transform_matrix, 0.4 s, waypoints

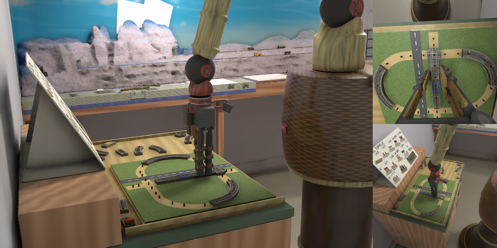R 494 182 52, 0 0 -100, -30 96 0, 30. Base. Camera 595 1295 468, -5 -97 -25, -100 6 -3
matrix: -0.955 -0.296 0.004 0.494 -0.296 0.955 0.002 0.182 -0.004 0.000 -1.000 0.052; gripper: 0.030
base: 0.000 0.000 0.000

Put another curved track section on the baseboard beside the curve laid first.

matrix: -0.999 0.048 0.001 0.605 0.048 0.999 -0.003 0.090 -0.001 -0.003 -1.000 0.073
